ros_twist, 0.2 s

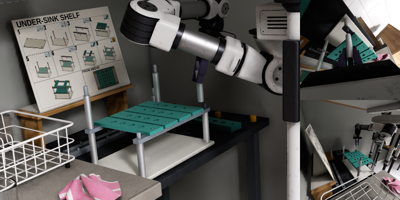R 544 -77 1083, 16 30 -94, -87 50 0, 18. Base. Camera -320 1098 1406, 65 -72 -25, -75 -65 -9

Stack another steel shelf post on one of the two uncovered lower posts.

twist: {linear: {x: -0.013, y: -0.018, z: -0.012}, angular: {x: 0.00, y: 0.00, z: 0.00}}
gripper: {position: 0.000}
cmd_vel: {linear: {x: 0.000, y: 0.000}, angular: {z: 0.00}}
